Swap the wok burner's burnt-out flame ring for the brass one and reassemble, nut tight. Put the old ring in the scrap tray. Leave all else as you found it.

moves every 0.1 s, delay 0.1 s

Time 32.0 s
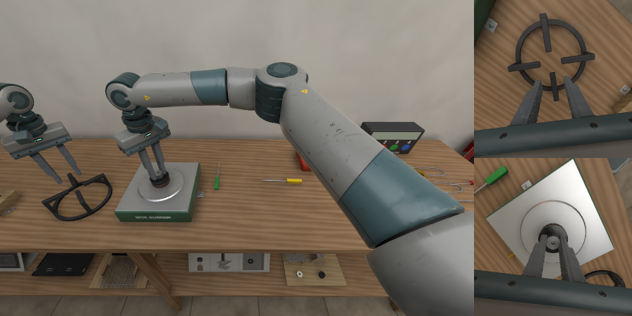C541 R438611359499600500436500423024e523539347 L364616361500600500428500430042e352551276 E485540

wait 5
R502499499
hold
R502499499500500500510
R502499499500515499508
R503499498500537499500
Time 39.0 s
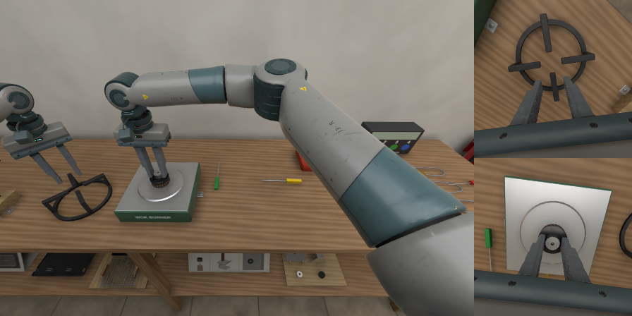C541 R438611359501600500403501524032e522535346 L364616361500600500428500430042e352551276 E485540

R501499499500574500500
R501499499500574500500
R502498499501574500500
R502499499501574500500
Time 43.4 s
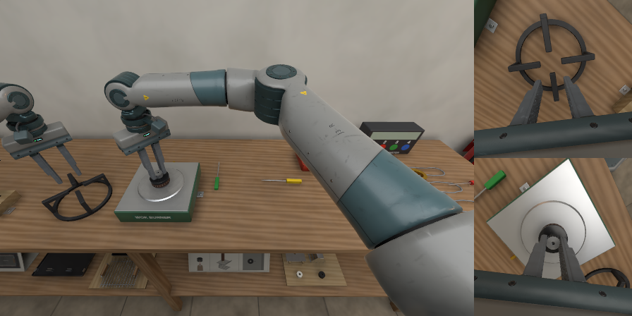C541 R438610359500600500435500424024e523540347 L364616361500600500428500430042e352551276 E485540

hold
hold
R502500499500523500510
R502500499500546500508e497495498
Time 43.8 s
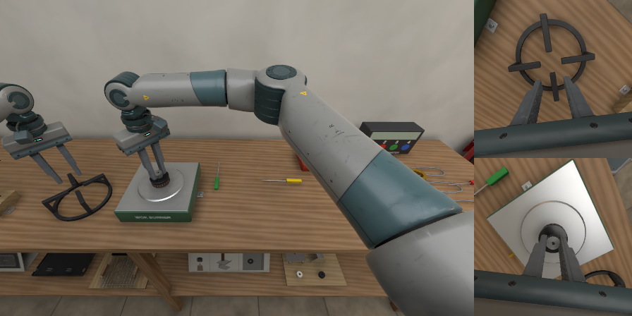C541 R438610359500600501435500424024e523540347 L364616361500600500428500430042e352551276 E485540

R502500499500564500500
R501498499500571500500
R501498499500573500500
R501498499500574501500
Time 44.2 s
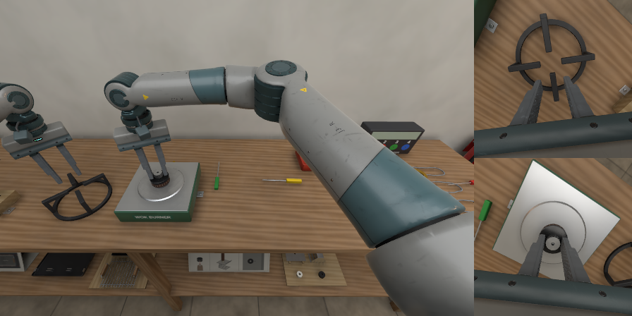C541 R438610359501600500402501483032e522537346 L364615361500600500428500430042e352551276 E485540

R502499499500574501500
R502499499500574500500
R501499499500573500500e496492497
R501499499500573500500
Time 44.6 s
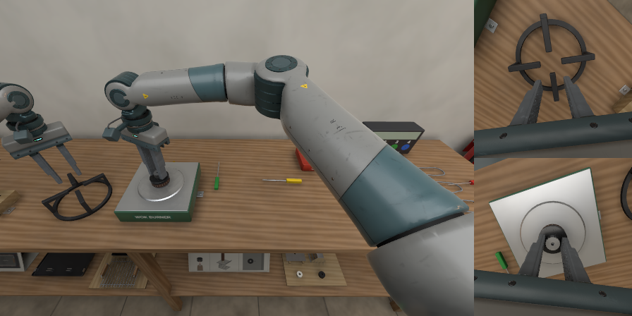C541 R438610359500600500421500562032e522535346 L364615361500600500428500430042e352551276 E485540

R501499499500574500500
R501499499500574500500
R502499500500574500500
R502499499501573500500e496488495
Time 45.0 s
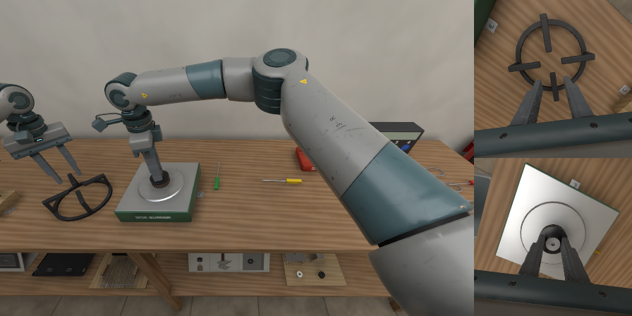C541 R438611359500600500493500600032e522532345 L364616361500600500428500430042e352551276 E485540

R502499499501573500500
R501498499501574500500
R501498499500574500500
R501498499500574500500
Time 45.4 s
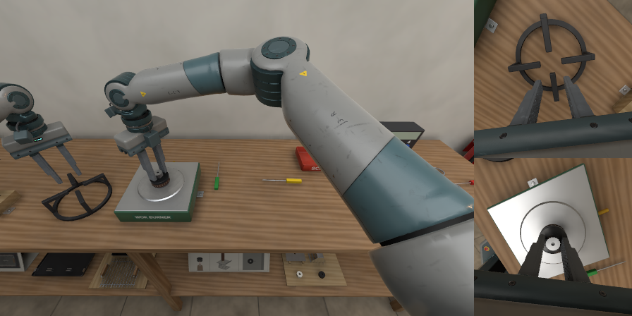C541 R438610359500600500569500572032e521526343 L364615361500600500428500430042e352551276 E485540

R501499499500573500500
R501499499501573500500e493487493
R501499499501574500500
R502499499500574500500
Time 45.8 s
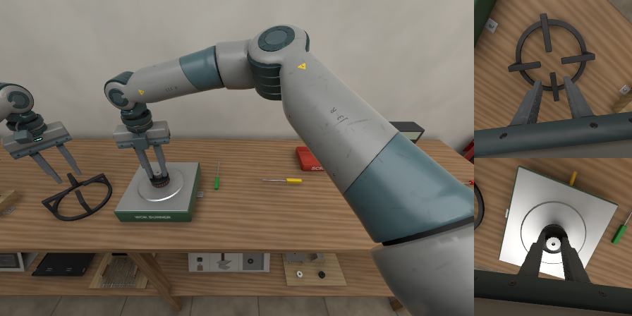C541 R438611359500600500600500498032e519522341 L364616361500600500428500430042e352551276 E485540

R502498500500574500500
R502499500500566500500
R501499499500527500500
R501499499500483500488e498505501
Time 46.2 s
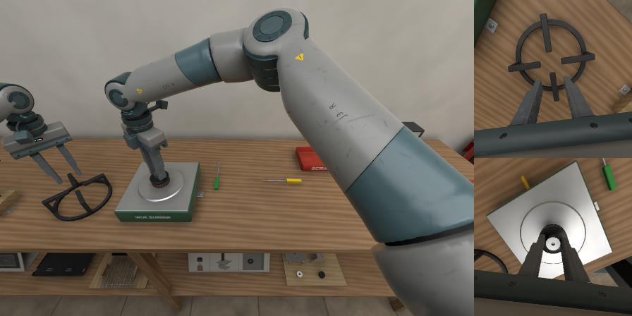C541 R438611359500600500569500428032e518518339 L364616361500600500428500430042e352551276 E485540

R501499499500449500500
R502499500500434500500
R501499500500428501500
R501499500500426501500
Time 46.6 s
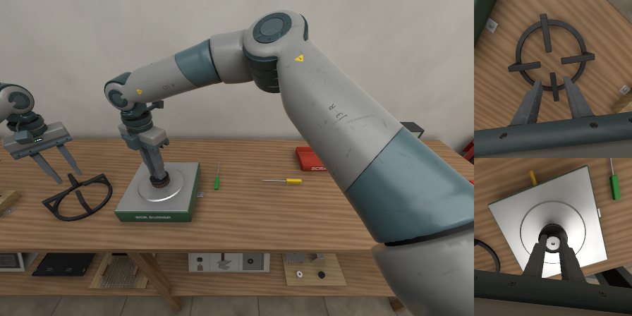C541 R438611359500600500596500471024e519521341 L364616361500600500428500430042e352551276 E485540

R501499500500426501495
R501499500500426501500
R501499500500426501500
R501499500500426501500
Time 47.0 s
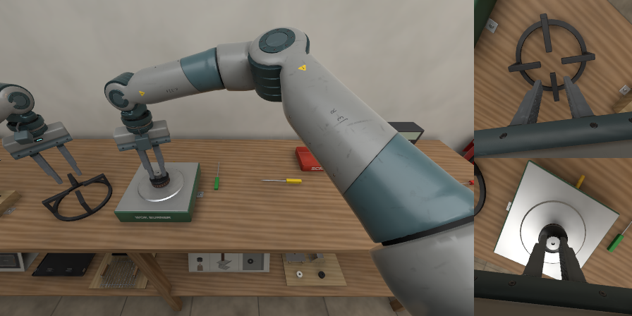C541 R438611359500600500586500551024e521527343 L364616361500600500428500430042e352551276 E485540

R500499500500426501500
R500499500500426500500e499515503
R500499500500426500500
R500499500499427500500
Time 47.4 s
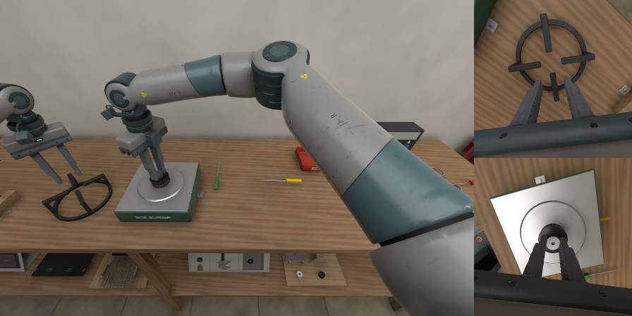C541 R438611359500600500519500598024e522531345 L364616361500600500428500430042e352551276 E485540

R500499499499427500500
R500499499499426501500
R500499499499426501500e499511502
R500499499499426501500
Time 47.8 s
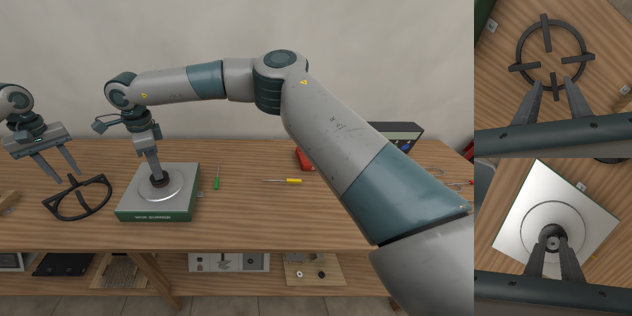C541 R438610359501600500440500580024e522535346 L364616361500600500428500430042e352551276 E485540

R500499499500426500500
R500499499500426500500
R501499498499426500500
R501499498499426500500
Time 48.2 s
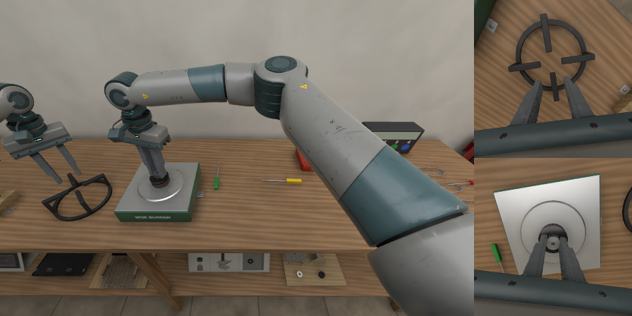C541 R438610359500600500400500510024e523537346 L364616361500600500428500430042e352551276 E485540

R501499498499426500500
R501499498500430500500
R501499498500449500500
hold
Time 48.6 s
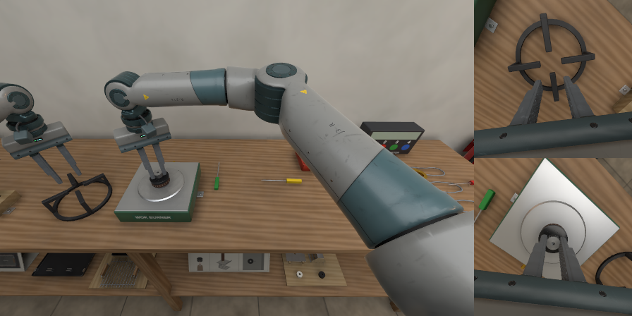C541 R438610359500600500424500435024e523540347 L364616361500600500428500430042e352551276 E485540

hold
hold
hold
hold
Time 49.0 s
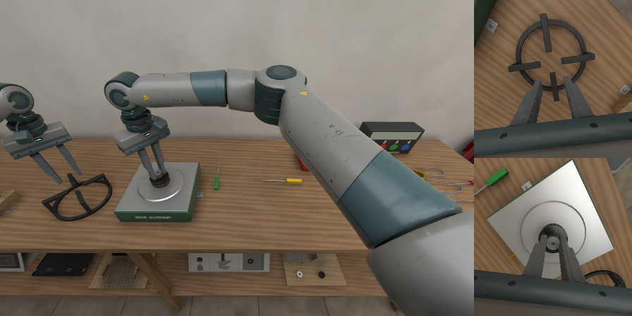C541 R438610359500600500436500423024e523540347 L364616361500600500428500430042e352551276 E485540

R502499499500523500510
R502499499500546500508e497495498
R502499499500564500500
R501498499500571500500
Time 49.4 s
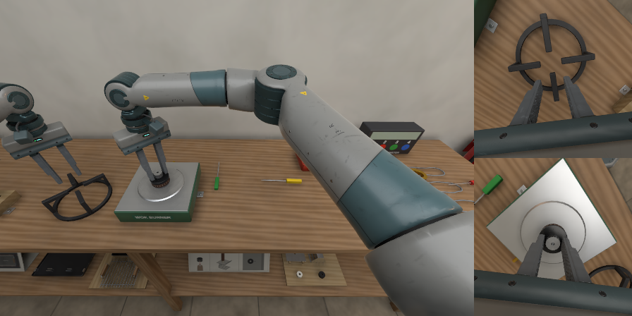C541 R438610359500600500416501445032e523539347 L364616361500600500428500430042e352551276 E485540

R501499499500573500500
R501499499500573500500
R502499499500573501500
R502498500500574501500
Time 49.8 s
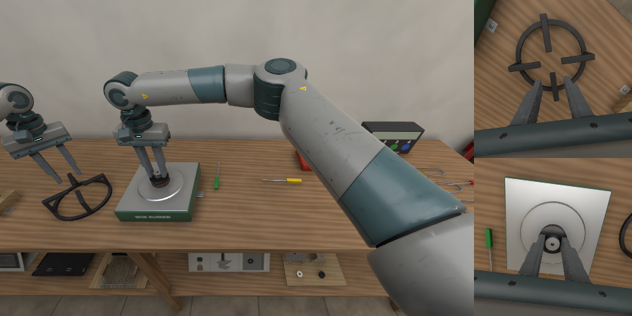C541 R438610359501600500403501524032e522536346 L364615361500600500428500430042e352551276 E485540

R502498500500574501500e497491498
R501499499500574500500
R501499499500574500500
R501499499500573500500
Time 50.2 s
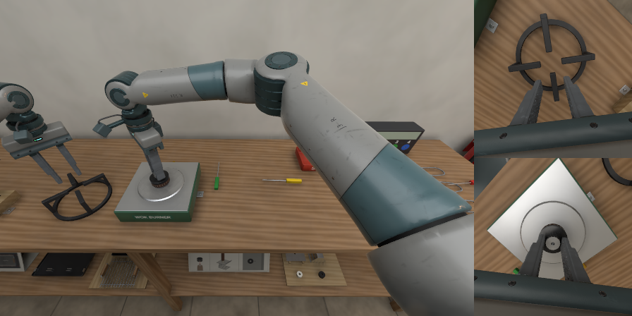C541 R438610359500600500453500588032e522533345 L364615361500600500428500430042e352551276 E485540

R502499499500573500500
R501499499500574500500
R501499499500574500500e495488495
R501498499501574500500
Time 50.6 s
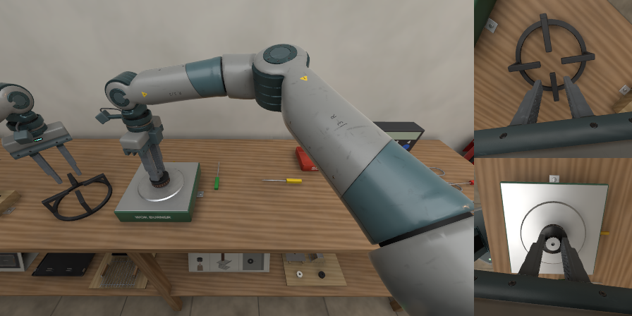C541 R438610359500600500534500594032e522529344 L364616361500600500428500430042e352551276 E485540

R501499499501573500500
R502499499500573500500
R502499499500574500500
R502499499500574500500
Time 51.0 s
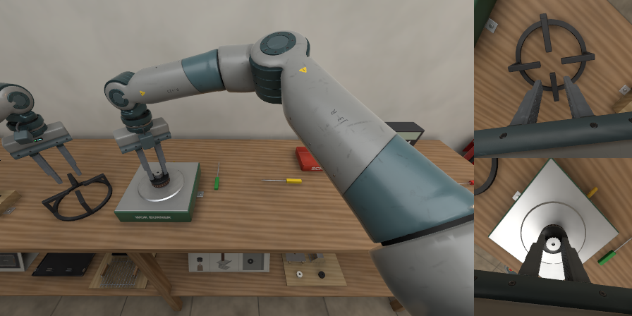C541 R438611359500600500592500538032e521525343 L364616361500600500428500430042e352551276 E485540

R501498499500574500500
R501498499500573500500
R501498500500573500500
R502499500500566500500
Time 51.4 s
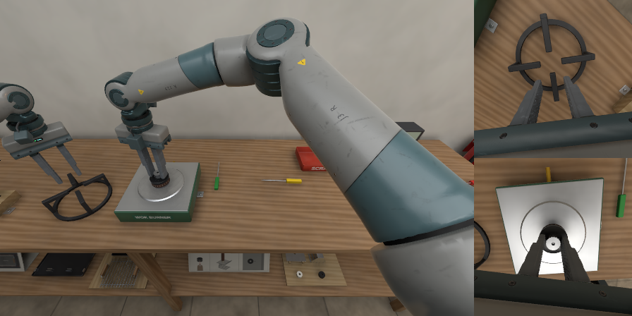C541 R438610359500600500590500457032e519520340 L364616361500600500428500430042e352551276 E485540

R501499499500528500500
R501499499500483500488e497506501
R501499499500449500500
R501499500500433500500
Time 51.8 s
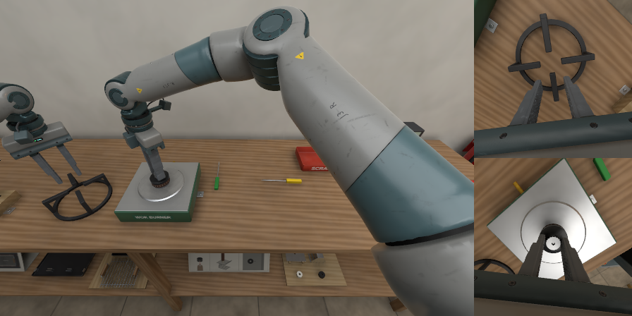C541 R438610359500600500578500437024e519519340 L364616361500600500428500430042e352551276 E485540

R501499500500428500500
R501499500500427501495
R501499500500426501500
R501499500500426501500
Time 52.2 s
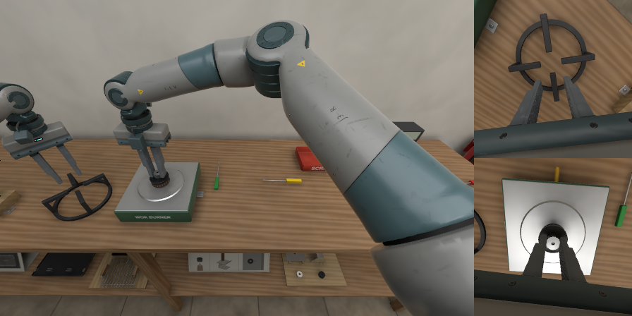C541 R438610359500600500599500512024e520524342 L364616361500600500428500430042e352551276 E485540

R501499500500426501500
R501499500500426501500
R501499500500426501500e500513504
R500499500500426501500
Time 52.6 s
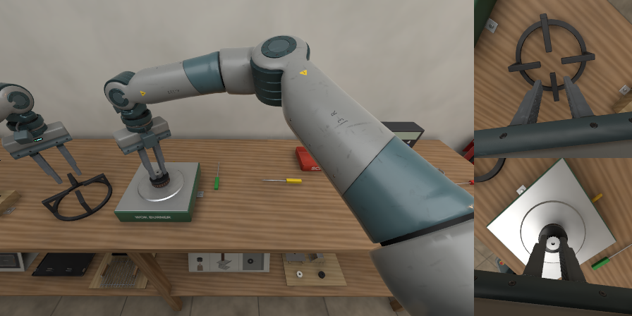C541 R438610359500600500558500582024e521529344 L364616361500600500428500430042e352551276 E485540

R500499500500426501500
R500499499499426501500
R500499499499426500500
R500499499499427500500
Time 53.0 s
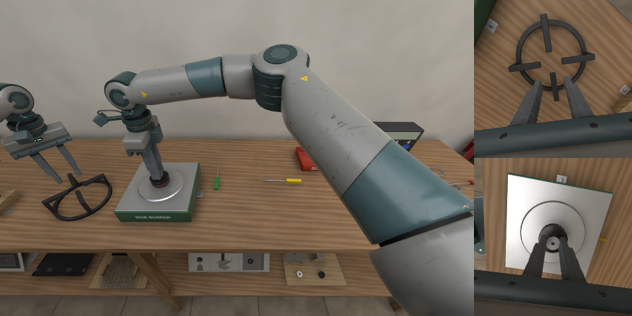C541 R438610359500600500478500597024e522533345 L364616361500600500428500430042e352551276 E485540

R500498499499427500500
R500498499499426501500
R501498499499426501500
R501497499499426501500
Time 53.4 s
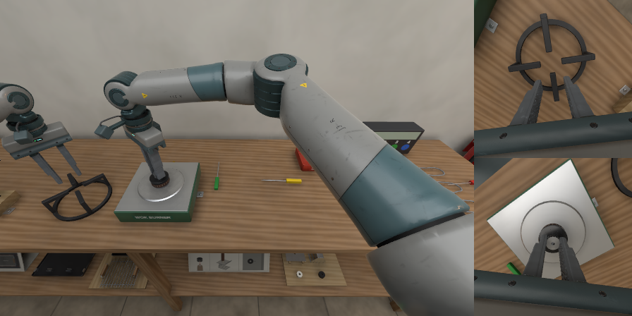C541 R438610359501600500413500549024e522537346 L364616361500600500428500430042e352551276 E485540

R501497499500426500500e498506500
R501497499500426500500
R501497499500426500500
R501498498500430500500
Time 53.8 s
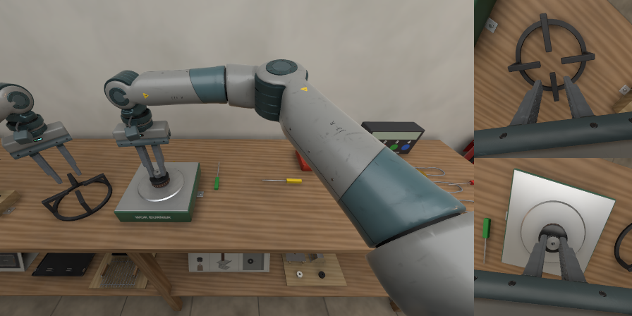C541 R438609359500600500405500468024e523538346 L364615361500600500428500430042e352551276 E485540

R501499499500450500500
R502499499500472500500
hold
hold
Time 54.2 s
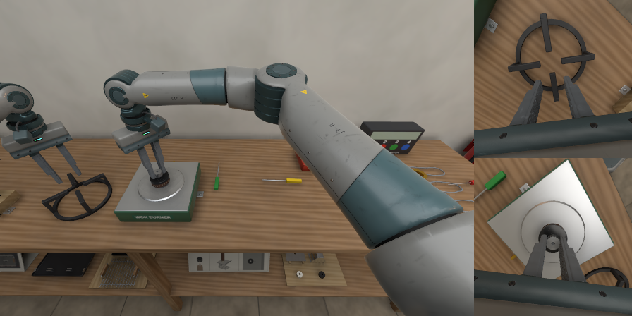C541 R438609359500600500435500424024e523540347 L364615361500600500428500430042e352551276 E485540

hold
hold
R502488499 L505483499
R506478499 L512468499500500500534
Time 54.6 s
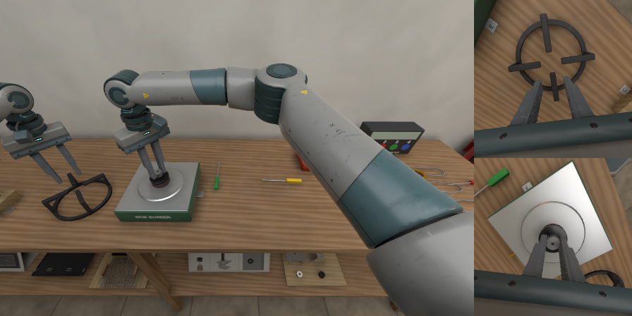C541 R438609359500600500436500423024e523539347 L364615361500600500428500430042e352551276 E485540

R522471498 L527456499
R540473496 L543456497
R558481495500501500500 L558465497
R568490494 L568476498
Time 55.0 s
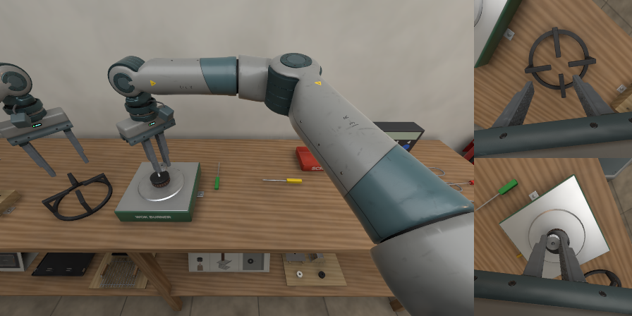C541 R448601358500600501436501423024e534534349 L376602361500600501428500430076e354545278 E485540

R573498493499501500500e568497510 L572487498
R573504493 L573494497
R573509492499501499500 L574497496
R572515492499501499500 L575499496e526496530
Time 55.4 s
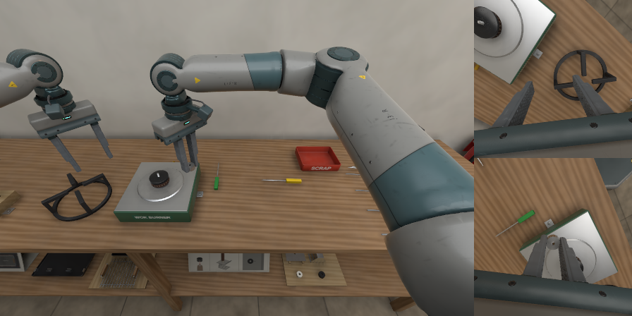C541 R471601356499600501435500424024e557534351 L399599360499600500428500430076e359543285 E485540

R570523493 L575499497e528495530
R566532494 L575500497
R557543494499501500500 L574505497
R547552495 L569513497
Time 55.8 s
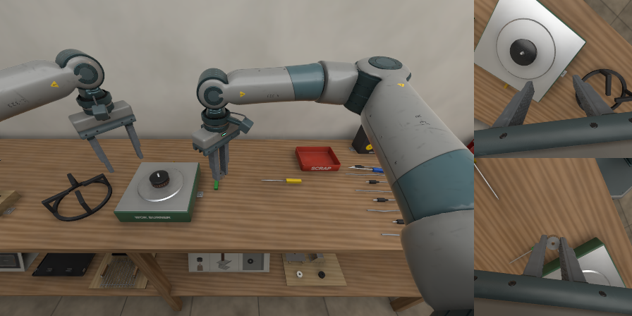C541 R492611354500600500434500425024e577540350 L423599359499600500428500430076e368542295 E485540

R533556496500501500500e528533497 L554524497
R521555497e517529498 L537533497
R511545497e507525500 L519534498
R505533497 L508530498
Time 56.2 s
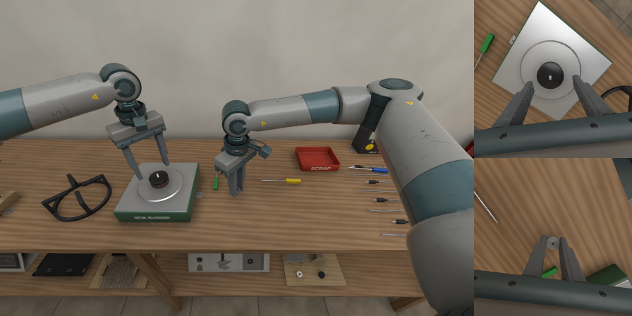C541 R501629353500600500434500425024e585549349 L437609358499600500428499430076e375546301 E485540

R501518498 L502517499
L501510498500500500500
hold
hold
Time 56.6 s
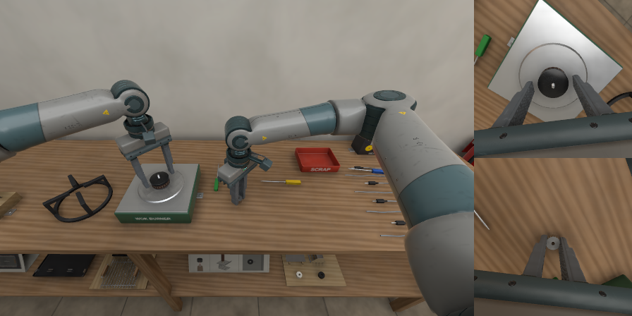C541 R501635353500600500434500425024e585554350 L438615359500600500428500430076e375550301 E485540

hold
R500499499500501500519 L500499499500500500473
hold
hold
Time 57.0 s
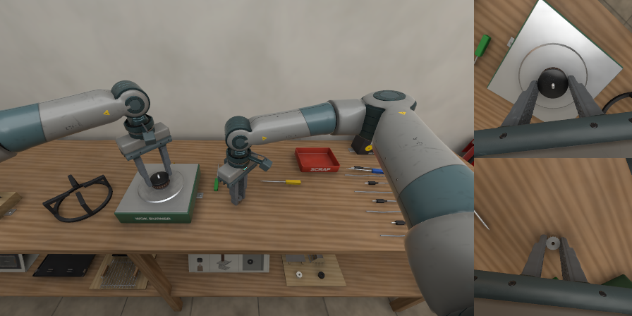C541 R501635353500600500433500425043e585554350 L438615359500600500428500430058e375550301 E485540

R500499499500500500500
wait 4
R499500499 L499499498
hold
hold
hold
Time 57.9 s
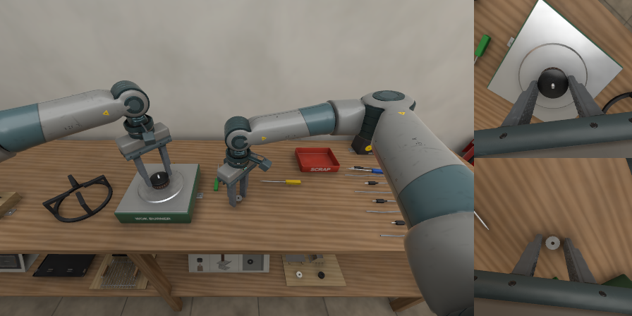C541 R501636353500600500433500425043e585554350 L438615358500600500428500430058e375550301 E485540

hold
R500484499 L500490499
R499469499500500500534 L499479499
R493452500500501500500 L495466499
R486444499 L488460498
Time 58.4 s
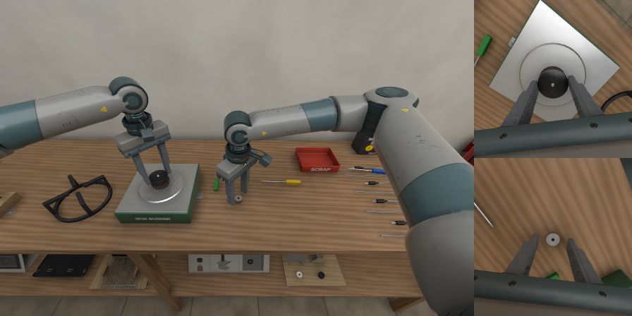C541 R500628353500600500433500426077e585550349 L437610358500600500428500430058e375548301 E485540

R474442500500502500500 L470463497
R464446501500502499500 L453470496
R453455502500503499500e452471505 L440481494
R445463503 L433490494
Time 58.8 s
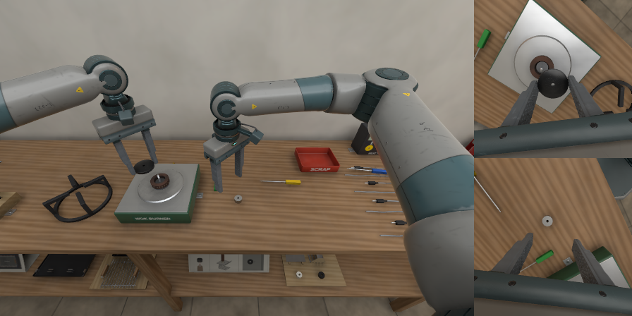C541 R490610354500600500431500427077e575540351 L425600358500600500428500430058e368543295 E485540

R440472504500502500500 L431496493
R437479504500502500500 L431498493
R435486504500502501500 L431498493
R434491504501502501500 L431498494e477502471
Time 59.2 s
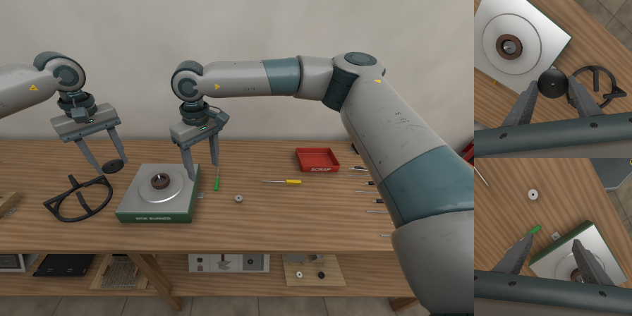C541 R470603356501600499430500429077e555535352 L402599356500600500428500430058e358544284 E485540

R434496504501502501500 L431498494e480501473
R435501504501502500500 L433498494e483501476
R438512503501503501500 L443498494e488501483
R445523503 L455499495
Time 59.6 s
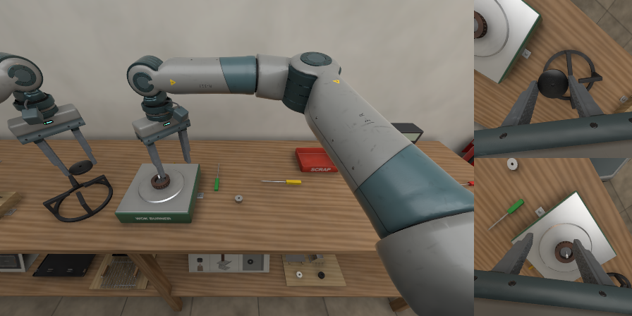C541 R449603358501600499428500431077e533536349 L380599355500600500428500430058e352544275 E485540

R461532503501502501500 L473499497
R478535502 L487498498
R491534501
R498528500
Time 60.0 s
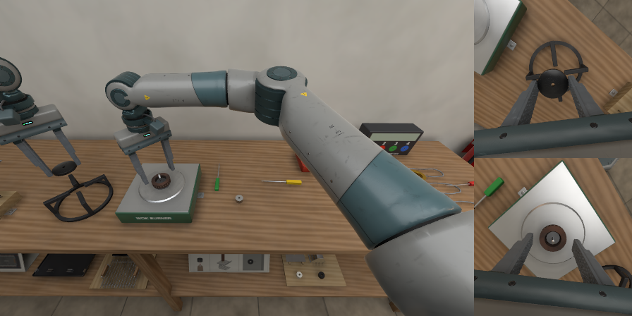C541 R438613358501600500427500432077e523543347 L373599354500600500428500430058e351544273 E485540

R501518499
R501509499
hold
hold
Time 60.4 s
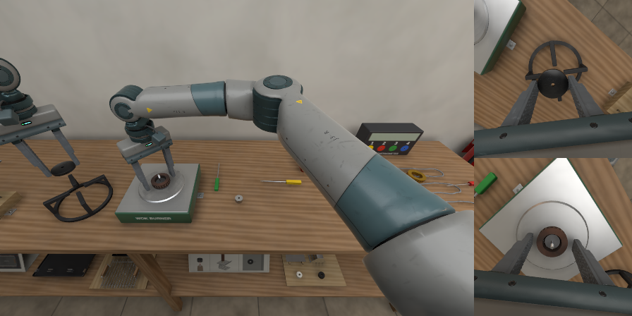C541 R438618358500600500427500432077e522545347 L373599354500600500428500430058e350544273 E485540

hold
R502499499500500500473
hold
hold
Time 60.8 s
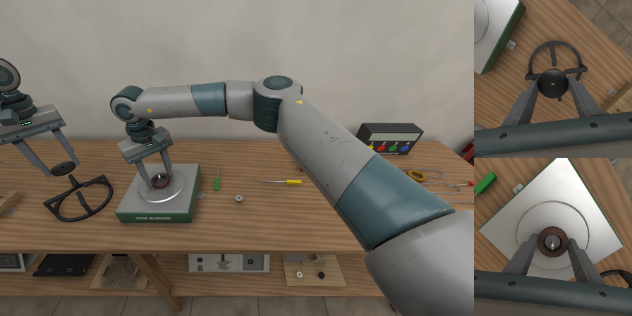C541 R438618359500600500427500432058e522545347 L373599354500600500428500430058e350544273 E485540

hold
hold
L502498499
R501499499500500500490
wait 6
L502498499
R502499499
hold
hold
R502488499500501500500
